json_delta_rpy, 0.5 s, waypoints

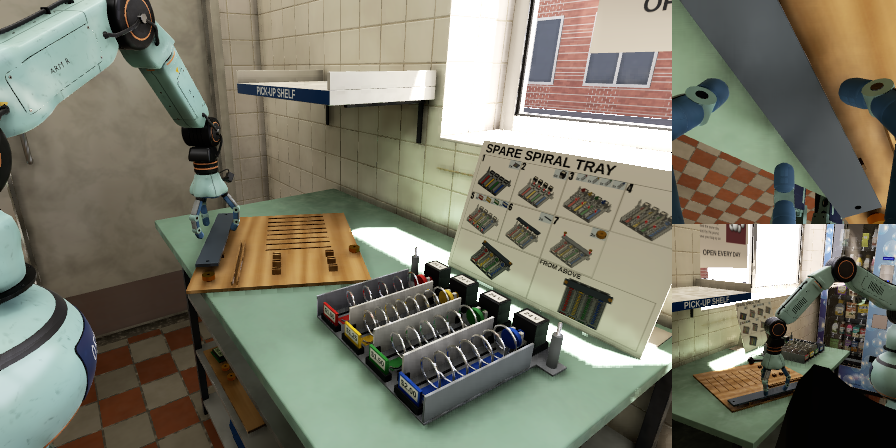R 422 414 51, 1 0 -100, 5 -100 0, 88, tips 0 -52 147, 45 26 147, -45 26 146. Base. Camera 117 -648 451, 51 78 -35, 83 -55 0

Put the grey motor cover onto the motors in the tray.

{"arm": {"position": {"x": 1.7, "y": 0.0, "z": -20.8}, "rotation": {"roll": 0.1, "pitch": 0.5, "yaw": 0.0}, "thumb": {"thumb_x": 0.0, "thumb_y": 0.2, "thumb_z": 0.0}, "index": {"index_x": 0.4, "index_y": 0.1, "index_z": 0.0}, "middle": {"middle_x": -0.3, "middle_y": 0.2, "middle_z": 0.2}}}
